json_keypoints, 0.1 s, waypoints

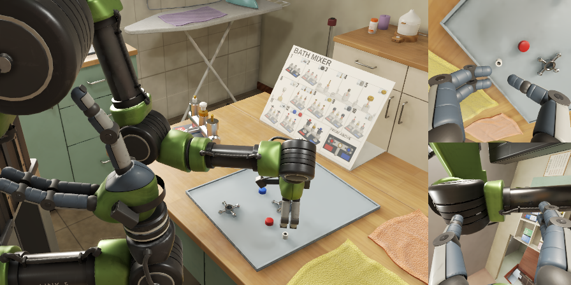R 76 -221 1404, -72 3 69, -69 2 -72, 126, tips 0 -75 146, 12 74 147, -12 74 147. L 493 136 930, 0 0 -100, 23 97 0, 24, tips 0 21 129, 12 -20 131, -12 -20 131. Base. Camera 220 -660 1666, 10 84 -53, 99 -11 0
{"right": {"points": [162.8, -224.0, 1320.5, 127.1, -222.3, 1456.4, 25.8, -218.9, 1351.2], "thumb": [0.0, -74.9, 145.6], "index": [11.5, 73.7, 146.7], "middle": [-11.5, 73.7, 146.7]}, "left": {"points": [493.1, 135.0, 1050.4, 498.0, 156.9, 930.5, 487.9, 114.2, 930.3], "thumb": [0.0, 21.1, 129.4], "index": [11.5, -20.1, 130.9], "middle": [-11.5, -19.8, 130.9]}, "base": [0.0, 0.0, 0.000]}

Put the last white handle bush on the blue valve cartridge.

{"right": {"points": [162.7, -224.1, 1320.8, 127.0, -222.3, 1456.6, 25.7, -218.4, 1351.4], "index": [11.5, 73.6, 146.8], "middle": [-11.5, 73.6, 146.8]}, "left": {"points": [492.1, 134.6, 997.8, 497.4, 156.2, 877.9, 487.4, 114.5, 877.6], "thumb": [0.0, 20.6, 129.6], "index": [11.5, -20.2, 130.9], "middle": [-11.5, -19.9, 130.8]}, "base": [0.1, -0.3, 0.000]}
